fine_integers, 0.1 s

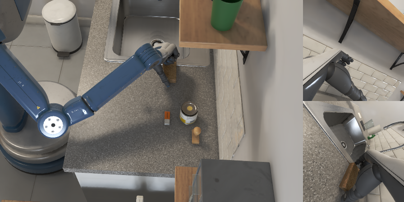R 777 -100 28, 43 -1 -90, 2 100 0, 90, tips 22 -9 176, 21 142 178, 9 62 105, -14 57 94, -30 55 84. L 798 24 386, 39 -86 -32, -92 -32 -24, 136, tips 21 15 175, 30 -148 177, 6 -149 178, -18 -150 173, -40 -147 146. Camera 727 -1107 1327, -1 54 -84, 100 5 2
77651,-9992,2777,208,26990,-96,8981,2176,-894,17644,2111,14239,17812,868,6196,10502,-1382,5668,9369,-2980,5524,8442,79780,2406,38577,16928,-14268,14291,13630,2133,1544,17529,2993,-14845,17698,564,-14898,17792,-1780,-14988,17262,-3985,-14703,14586

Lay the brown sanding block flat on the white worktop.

77865,-10006,2254,211,26971,-92,8959,2169,-899,17640,2118,14164,17784,866,6194,10489,-1393,5694,9420,-2943,5523,8466,79764,2404,38588,16921,-14274,14301,13630,2129,1542,17530,2994,-14844,17698,564,-14897,17792,-1782,-14988,17262,-3987,-14702,14587
